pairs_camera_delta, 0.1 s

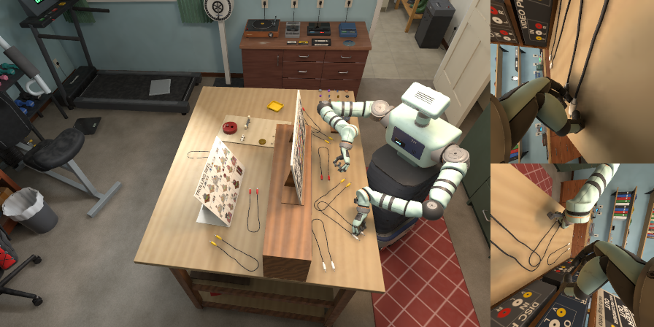R 484 28 1553, -59 68 44, 33 70 -63, 10, tips 14 23 91, 15 55 91, 5 37 62. L 599 360 1508, 41 86 31, 78 -51 38, 10, tips 14 -23 90, 15 -55 91, 5 -37 63. Base. Camera 1413, -6 -65 -76

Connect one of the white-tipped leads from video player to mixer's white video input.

R: position x=+0 y=+0 z=+0 grip=+1 thumb thumb_x=+0 thumb_y=+0 thumb_z=+0 index index_x=+0 index_y=+0 index_z=+0 middle middle_x=+0 middle_y=+0 middle_z=+0 | L: position x=+0 y=+1 z=+2 rotation rx=+0.2 ry=+0.2 rz=-0.1 grip=-7 thumb thumb_x=+1 thumb_y=-5 thumb_z=+0 index index_x=+1 index_y=+5 index_z=+0 middle middle_x=+0 middle_y=+0 middle_z=+0 | base forward=+0 left=+0 turn_left=+0.0
